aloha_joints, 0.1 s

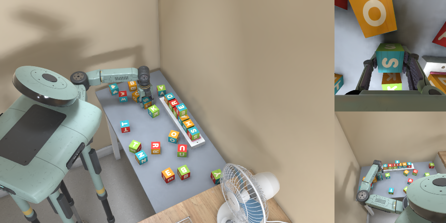R joints -38 92 90 100 88 89 -115, 733 -105 26, 0 0 -100, 80 -60 0, 50. Torso joints 607. Camera -559 -819 1620, 60 27 -75, 39 -92 -1
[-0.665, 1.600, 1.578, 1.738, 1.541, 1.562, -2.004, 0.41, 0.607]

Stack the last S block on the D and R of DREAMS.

[-0.665, 1.605, 1.573, 1.738, 1.534, 1.567, -2.005, 0.35, 0.607]
